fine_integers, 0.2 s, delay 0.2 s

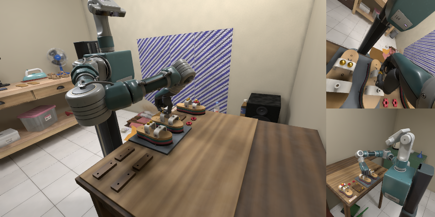R 390 -82 93, -4 3 -100, -92 38 5, 2, tips 17 33 106, 18 57 108, 6 43 67, -10 41 61, -21 40 54. Base. Camera 698 -644 390, -44 81 -39, 89 45 -9
39006,-8200,9301,17342,-25964,-702,183,1744,3336,10644,1839,5703,10813,648,4334,6719,-970,4074,6052,-2135,4032,5414,0,0,0

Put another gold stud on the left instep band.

38975,-8127,9008,17341,-25966,-701,57,1757,3659,10525,1848,5396,10707,640,4334,6788,-984,4047,6077,-2100,4030,5398,-6,-1,2
